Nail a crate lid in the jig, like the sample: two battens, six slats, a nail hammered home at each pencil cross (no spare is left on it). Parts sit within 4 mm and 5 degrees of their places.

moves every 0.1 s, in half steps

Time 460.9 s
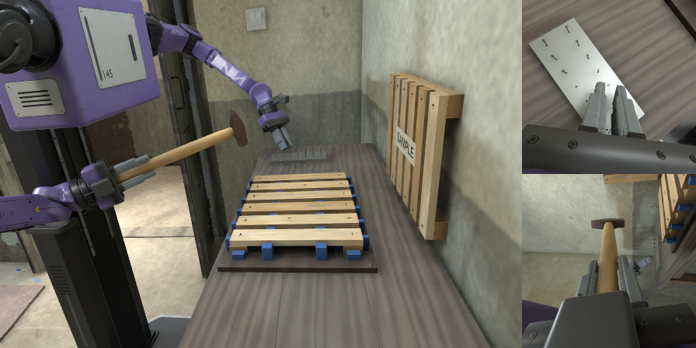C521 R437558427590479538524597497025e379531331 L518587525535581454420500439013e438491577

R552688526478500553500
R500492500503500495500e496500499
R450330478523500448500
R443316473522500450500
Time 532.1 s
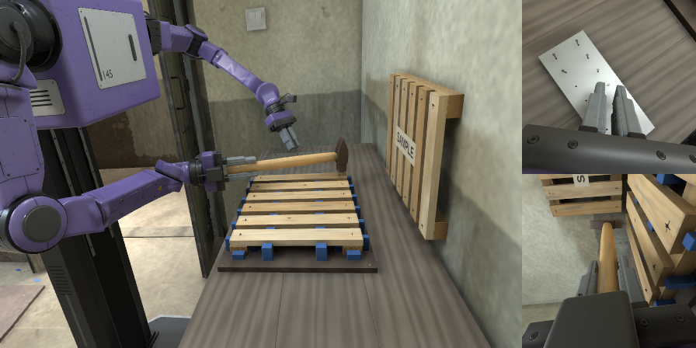C521 R496574450599502513500599488026e405558368 L525587524535581454421500439013e443492575

R433318488508500442500
R452366489507500461500
R519576501499500523500
R568718510492500569500
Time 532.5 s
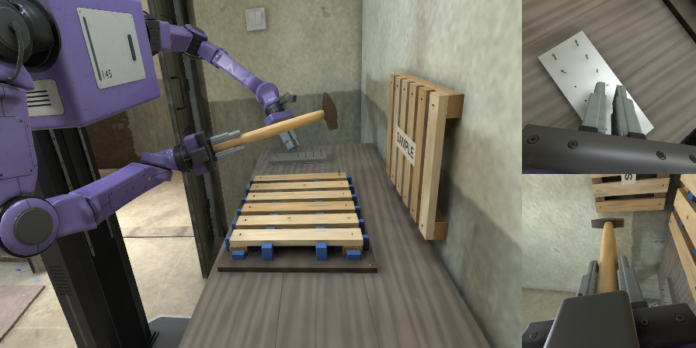C521 R488556448598484513517598491025e404557364 L524586524536581454421500439013e443492575

R539610507495500533500
R469398496505500465500
R433316488508500442500
R445364492508500457500
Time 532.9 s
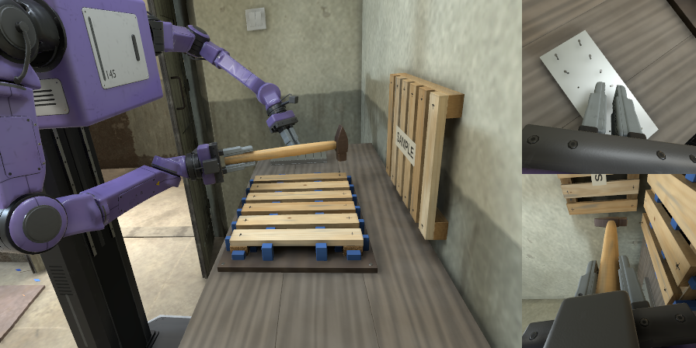C521 R491560449599491513511599489025e403557365 L526587524535581454421499439013e443492575

R513570499499500516500
R568718510492500565500
R539608507496500531500
R472398495506500463500
